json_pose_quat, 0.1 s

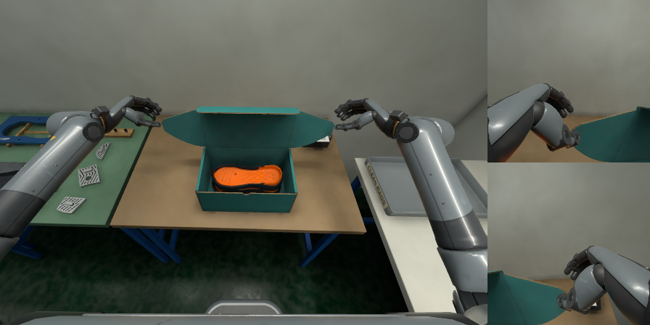R 629 -300 286, 31 71 -64, 95 -23 20, 38, tips 17 20 123, 26 75 124, 6 74 125, -15 74 121. L 644 280 282, 27 -71 -65, -96 -18 -20, 37, tips 17 -20 124, 26 -74 125, 6 -73 125, -15 -73 121. Base. Head 0 52. Camera 125 0 710, 62 0 -79, 0 -100 0
{"right": {"position": [0.629, -0.300, 0.286], "rotation": [0.186, -0.684, -0.591, -0.384], "gripper": 0.038, "thumb": [0.017, 0.020, 0.123], "index": [0.026, 0.075, 0.124], "middle": [0.006, 0.074, 0.125], "ring": [-0.015, 0.074, 0.121]}, "left": {"position": [0.644, 0.280, 0.282], "rotation": [0.193, 0.672, -0.609, 0.374], "gripper": 0.037, "thumb": [0.017, -0.020, 0.124], "index": [0.026, -0.074, 0.125], "middle": [0.006, -0.073, 0.125], "ring": [-0.015, -0.073, 0.121]}, "base": [0.000, 0.000, 0.000], "head": [0.002, 0.906]}

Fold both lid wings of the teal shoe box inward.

{"right": {"position": [0.631, -0.283, 0.271], "rotation": [0.184, -0.671, -0.603, -0.391], "gripper": 0.031, "thumb": [0.017, 0.024, 0.123], "index": [0.026, 0.071, 0.124], "middle": [0.006, 0.069, 0.125], "ring": [-0.015, 0.070, 0.121]}, "left": {"position": [0.642, 0.263, 0.267], "rotation": [0.188, 0.662, -0.617, 0.381], "gripper": 0.030, "thumb": [0.017, -0.024, 0.124], "index": [0.026, -0.069, 0.125], "middle": [0.006, -0.068, 0.125], "ring": [-0.015, -0.068, 0.121]}}
